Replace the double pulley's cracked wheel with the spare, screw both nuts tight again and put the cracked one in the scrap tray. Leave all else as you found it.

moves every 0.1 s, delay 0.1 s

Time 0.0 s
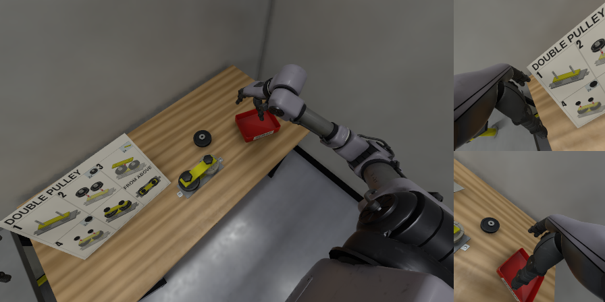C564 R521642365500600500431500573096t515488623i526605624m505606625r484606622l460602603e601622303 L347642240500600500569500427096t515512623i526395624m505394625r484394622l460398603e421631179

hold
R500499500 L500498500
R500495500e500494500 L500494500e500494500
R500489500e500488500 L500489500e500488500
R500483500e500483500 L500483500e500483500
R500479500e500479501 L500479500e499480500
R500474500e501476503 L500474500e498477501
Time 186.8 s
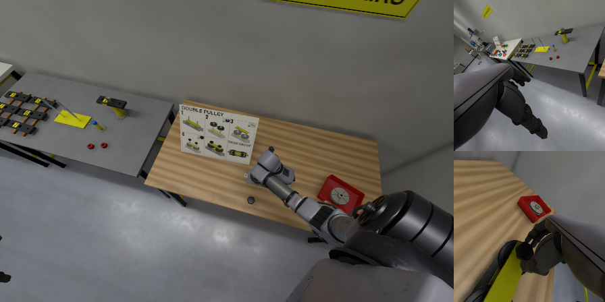C563 R573728326500600500597500476040t512519624i523576626m505573625r488543556l472540552e580652263 L351643243500600500568500427096t515512623i526395624m505394625r484394622l460398603e424632181

R498479498500483500500t502490500i501508499m500512500r500499505l501498506
R490484493500472500500t502490500i501508500m500510500r500499505
R480492487500464500500t501490500i501509500m500509500r500499505l500500503
R471498479500456500500t500489500i501510500m500510500r500499504
R467499477500452500500t500491500i501508500l500500501
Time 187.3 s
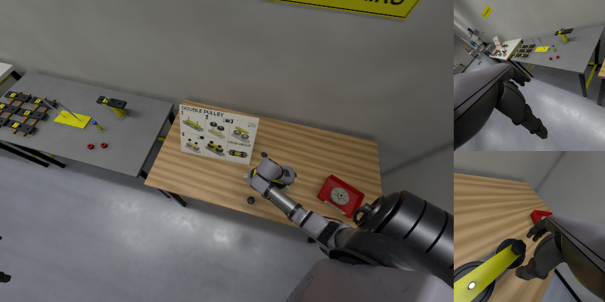C563 R567720322500600500598500520073t515504624i525591625m505592625r489541565l473538559e583652251 L351643243500600500568500427096t515512623i526395624m505394625r484394622l460398603e424632181

R465500475500450500500
R463501475501448500500i500501500
R464501475501448501500
R465502476500449501500
R467504478500449501500
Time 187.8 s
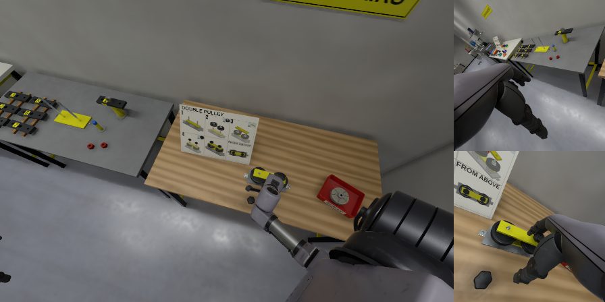C563 R549720310501600499544500590086t515496624i525597625m505597625r489540566l473538559e581648225 L351643243500600500568500427096t515512623i526395624m505394625r484394622l460398603e424632181

R470508480501449501500
R475513483500450502500
R481517487500452502500
R488523493500455501500
R495529497500458501500
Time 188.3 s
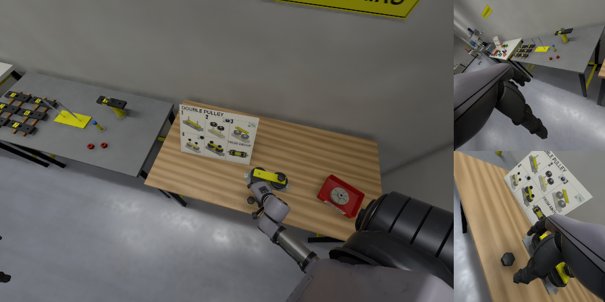C563 R536726301501600500458500591086t515496624i525597625m505597625r489540566l473538559e585644217 L351643243500600500568500427096t515512623i526395624m505394625r484394622l460398603e424632181

R499531500500464501500
R500530501500472501500
R499526500499484501500
R500522500499493501500
R501513500
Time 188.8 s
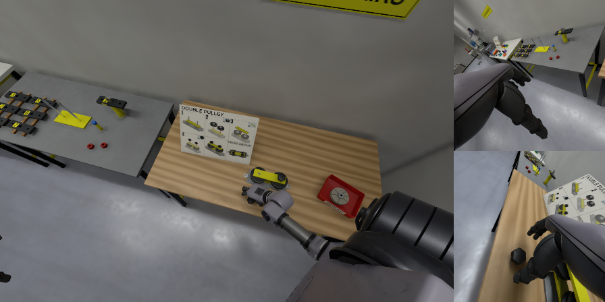C563 R535741301500600500420500560086t515496624i525597625m505597625r489540566l473538559e590647230 L351643243500600500568500427096t515512623i526395624m505394625r484394622l460398603e424632181

R500506500
hold
hold
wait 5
R500505500500502500500t500503500i500497500m500497500
R499510500500505500500t500507500i499494500m500493500
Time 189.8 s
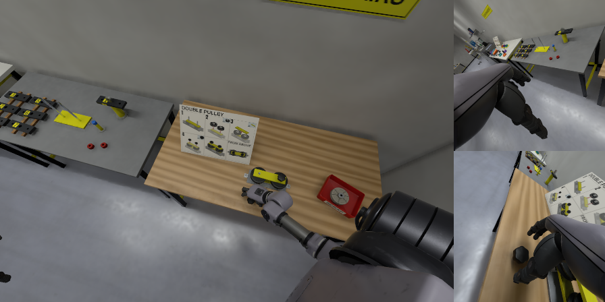C563 R535743301500600500420500560086t515496624i525597625m505597625r489540566l473538559e589648232 L351643243500600500568500427096t515512623i526395624m505394625r484394622l460398603e424632181

R499513500500506500500t500509500i499491500m500490500
R499512501500506500500t500510500i499490500m500490500
R500511501500505500500t500511500i499490500m500490500
R500509500501504500500t500511500i499490500m500490500
R500506500t500511500i499490500m500489500
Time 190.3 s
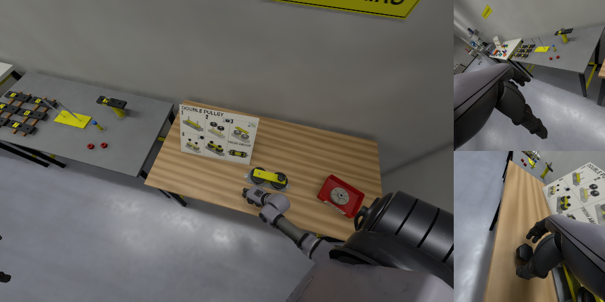C563 R535749301500600499426500567059t515509624i524584625m505584625r489540566l473538559e585649233 L351643243500600500568500427096t515512623i526395624m505394625r484394622l460398603e424632181

Rt500510500i499490500m500489500
Rt500509500i499489500m500489500
Rt500508500i499495500m500496500
Rt500500499i500499500m500500499
Rt502516496i499492498m500493497r500500498l500500499
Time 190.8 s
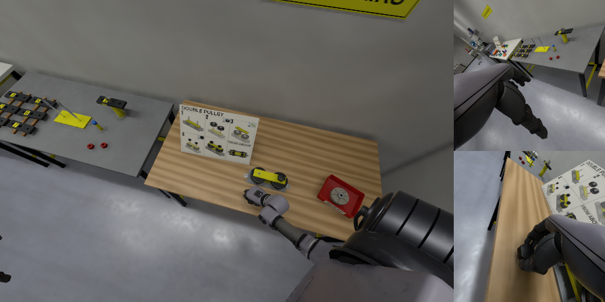C563 R535751302500600501427499569035t515521625i523570626m505570626r489540566l473538559e584650233 L351643243500600500568500427096t515512623i526395624m505394625r484394622l460398603e424632181

Rt503532489i499483495m500484494r500500497l500500497
R500498500t504537486i498481494m500482493r500500497
R500489500500498500500t503529491i499485496m500486495r500500497l500500498
R500480500500495500500r500500497l500500498
R501476501500486500500r500500497l500500498
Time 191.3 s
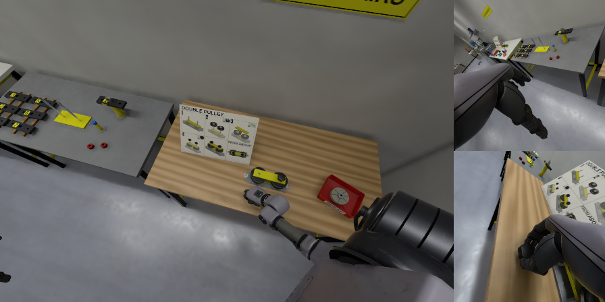C563 R535749301500600500427500568031t515523624i522569625m505570625r489540563l473538557e585649232 L351643243500600500568500427096t515512623i526395624m505394625r484394622l460398603e424632181

R501476501499476499500r500500497l500500498
R500472502499465500500t504532489i499484495m500484494r500501497l500501498
R500468502499456500500t504535487i499482494m500483493r500501497l500501498
R501468505500451501500t505538485i498480494m500481493l500501498
R502471509499450501500r500501498l500501498
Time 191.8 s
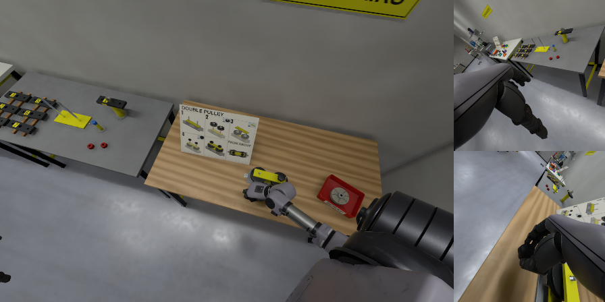C563 R536735302501600500403501526031t514523624i522569625m505570625r488541558l473539553e598646239 L351643243500600500568500427096t515512623i526395624m505394625r484394622l460398603e424632181

R504477515499450500500
R506482520499449500500t505536486i499481494m500482493r500502499l500501499
R507487525499449500500t505534487i499482494m500483493r500501500
R509491529498449500500t505533488i499483494
R510495533499449499500t504531489i499484495m500484494
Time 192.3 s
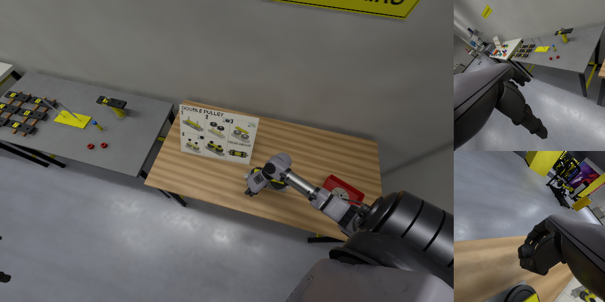C563 R538724309500600502420501440031t514523624i522569625m505570625r488543556l472540551e598646265 L351643243500600500568500427096t515512623i526395624m505394625r484394622l460398603e424632181

R511498535499450499500
R510499534499451499500t504532489
R510499534499452499500
R508499528500458499500
R507500523500465499500
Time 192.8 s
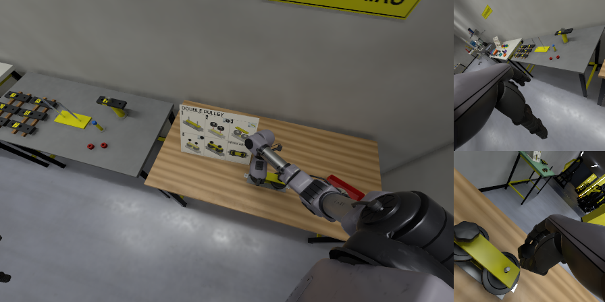C563 R544723326499600500497500400031t515523624i522569625m505570625r488543556l472540551e572648284 L351643243500600500568500427096t515512623i526395624m505394625r484394622l460398603e424632181

R505504516500476498500
R503508510501486498500
R501507504501493499500
hold
Rt504529490i499485496m500486495
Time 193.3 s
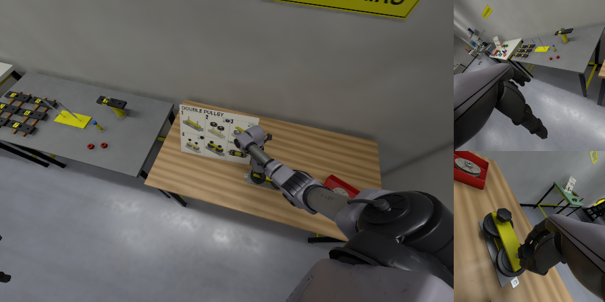C563 R546725334500600500535500406031t515523624i522569625m505570625r488543556l472540551e560646288 L351643243500600500568500427096t515512623i526395624m505394625r484394622l460398603e424632181

Rt503522494i499489497m500489496
hold
R501501501i499488497
R501503501t502523493
R501505501t502525493i499487497m500488496
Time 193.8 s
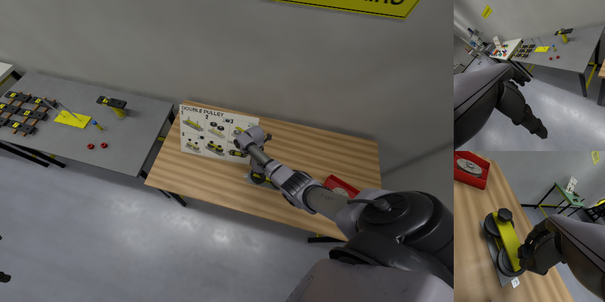C563 R546726334500600500536500407032t515523624i522569625m505570625r488543556l472540551e560646288 L351643243500600500568500427096t515512623i526395624m505394625r484394622l460398603e424632181

R500506500t503528491i499486496m500487495
R500505500t503529491i499485496m500486495
R500505499500504500500t503531489i499484495m500485494
R501505499500525500500t504535487i499482495m500483494
R502505499500547500500t505539484i498480494m500481493
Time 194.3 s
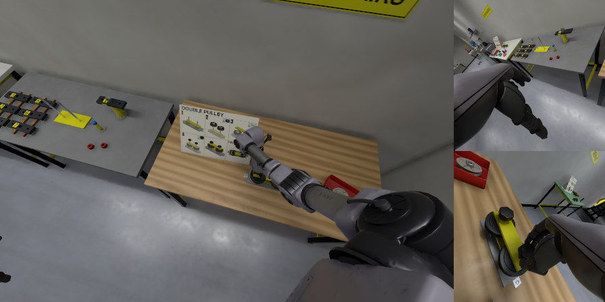C563 R547727334500600500534500406031t515523624i522569625m505569624r488543556l472540551e558645289 L351643243500600500568500427096t515512623i526395624m505394625r484394622l460398603e424632181

R503505498500559500500t506541482i498480493m500481492
R502505497501561501500t506540483
R501505496501562501500m500481493
R501505496500563501500t505538484i498481494
R500505496500562502500
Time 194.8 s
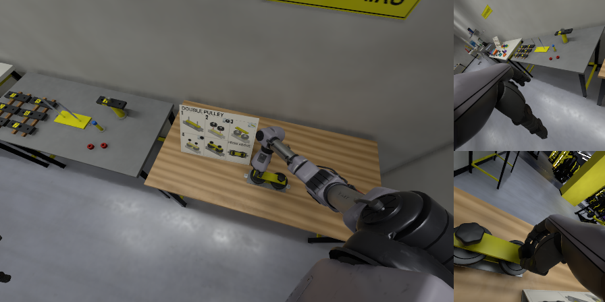C563 R547727334501600501441502420031t514523624i522568625m505569624r488543556l472540551e583644288 L351643243500600500568500427096t515512623i526395624m505394625r484394622l460398603e424632181

R500505496500562502500t505537486i499482495m500483494
R501505496500559501500
R500506496500557501500t506535487i499483495
R500505496501554501500m500483494
R500505496501549501500t505534487m500484494
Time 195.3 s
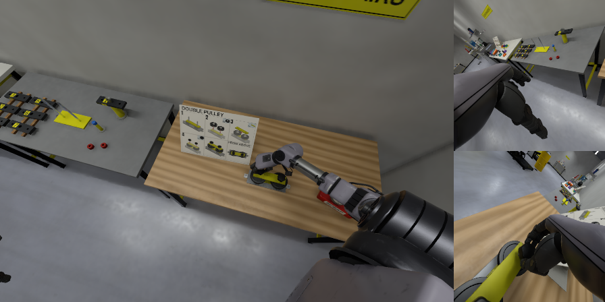C563 R547727334501600499401501514031t513523624i522568625m505569624r488543556l472540551e606641271 L351643243500600500568500427096t515512623i526395624m505394625r484394622l460398603e424632181

R499505497501546501500i499484495
R499504498501544500500t505534488i499483495
R500501499501545499500
R500501499501546499500
R499501499501547499500
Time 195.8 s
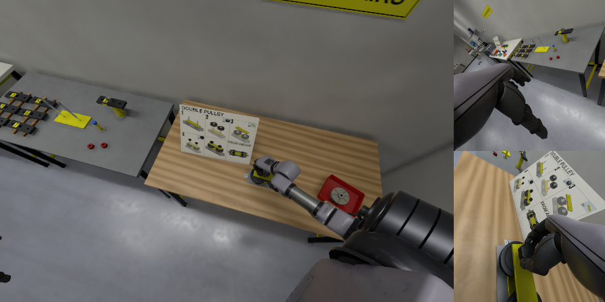C563 R546728333500600499444501583031t514523624i522569625m505570624r488543556l472540551e599647251 L351643243500600500568500427096t515512623i526395624m505394625r484394622l460398603e424632181

R499501499501548500500
R499501499501553500500
R499501499500558499500t504532488
R499501500500561499500
R499501500500563499500
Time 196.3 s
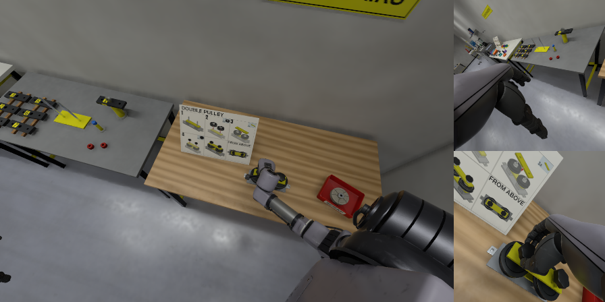C563 R546728334499600500532500595031t513524624i522569625m505570625r488543556l472540551e580652246 L351643243500600500568500427096t515512623i526395624m505394625r484394622l460398603e424632181

R499501499500562500500t506534488m500482494
R499501500499562500500
R499501499499561500500
R499501500499562499500
R499501500499562500500
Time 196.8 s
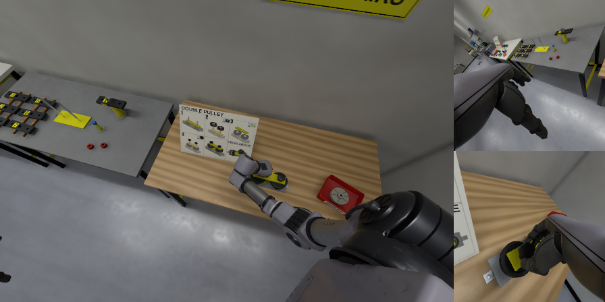C563 R546728334499600501599501514031t513524624i522569625m505571625r488543556l472540551e559653263 L351643243500600500568500427096t515512623i526395624m505394625r484394622l460398603e424632181

R499501500499560500500
R499501499499542500500t505532488m500482493
R498500500499518500500
hold
hold
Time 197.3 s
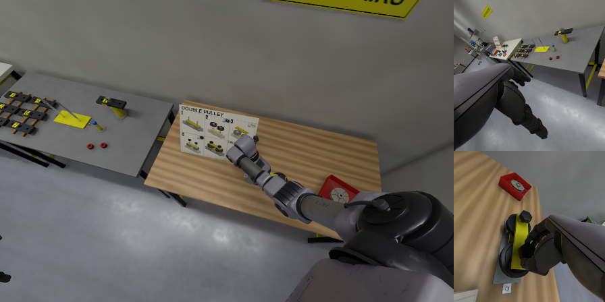C563 R547728334501600500578500437031t513524624i522569625m505571625r488543556l472540551e553648281 L351643243500600500568500427096t515512623i526395624m505394625r484394622l460398603e424632181

R499500500500500500500
hold
hold
hold
R500500500
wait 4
R499500500t503519495i499490497m500490497
R498501500500499501500t500502500i500499500m500499500
R498501500500497501500t500499500i500501500m500501500
R498501499500492501500
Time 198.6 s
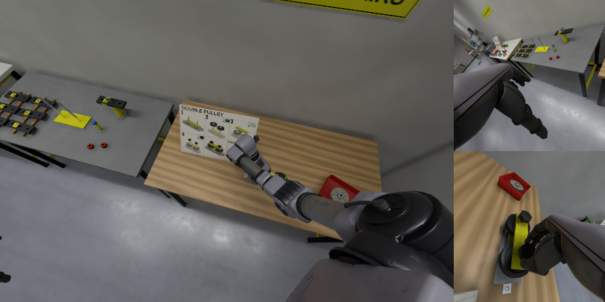C563 R547728334501600500578500437033t513523624i523570625m505571625r488543556l472540551e553648282 L351643243500600500568500427096t515512623i526395624m505394625r484394622l460398603e424632181

R498501499500472501500t500499500i500500499
R499501499500452500500i500500499m500500499
R499501499501443500500t500496500i500503500m500504500
R499500499501440500500t501492500i501507500m500509500r500498504l500499504
R500500499501439500500t501493500i501508500m500509500r500499505l501498505
